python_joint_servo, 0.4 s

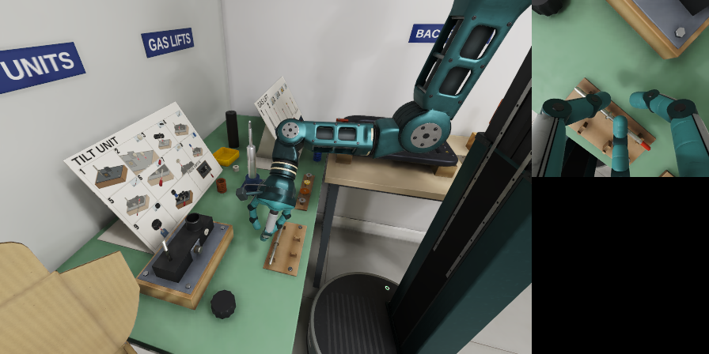R joints 1 1 88 47 -83 74, 432 91 69, 24 12 -96, 11 -99 -9, 26, tips 0 -22 153, 18 11 152, -18 11 153. Torso joints 811. Base. Camera 355 516 529, 14 -81 -57, -99 -16 -1
arm.servo_j([0.020, 0.019, 1.534, 0.822, -1.456, 1.297])
arm.gripper.move(0.026)
arm.move_thumb(0.000, -0.022, 0.153)
arm.move_index(0.018, 0.011, 0.152)
arm.move_middle(-0.018, 0.011, 0.153)
torso.move(0.811)
base.move(0.000, 0.000, 0.000)

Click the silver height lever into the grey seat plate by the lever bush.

arm.servo_j([0.041, 0.130, 1.382, 0.658, -1.778, 1.197])
arm.gripper.move(0.027)
arm.move_index(0.019, 0.011, 0.152)
arm.move_middle(-0.019, 0.010, 0.153)
